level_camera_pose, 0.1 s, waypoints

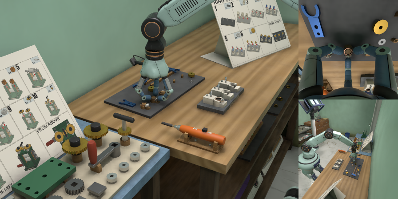R 7 560 1098, -1 100 1, 92 1 40, 28, tips 0 -22 132, 19 11 132, -19 11 133. Base. Camera 584, -1 46 89, 100 2 0
R502640524499600501592501540028t500500500i500500500m500500500 B500500500

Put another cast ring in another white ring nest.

R502640525500600501592500540018t500504500i495497500m506497500
